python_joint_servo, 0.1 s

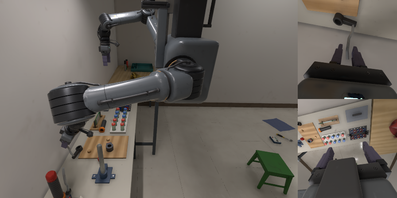R joints -22 133 21 103 -73 36 125, 448 -431 1209, 0 0 -100, 0 -100 0, 94. L joints 88 26 -120 94 -34 -23 145, 579 79 900, 47 -22 -85, 15 97 -17, 31. Torso joints 477. Base. Camera 181 717 1487, -4 -89 -45, -100 3 3
right.servo_j([-0.387, 2.319, 0.374, 1.794, -1.269, 0.632, 2.183])
right.gripper.move(0.094)
left.servo_j([1.544, 0.459, -2.100, 1.634, -0.592, -0.405, 2.524])
left.gripper.move(0.031)
torso.move(0.477)
base.move(0.000, 0.000, 0.000)

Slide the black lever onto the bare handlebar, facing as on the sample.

left.servo_j([1.505, 0.427, -2.117, 1.576, -0.549, -0.407, 2.499])
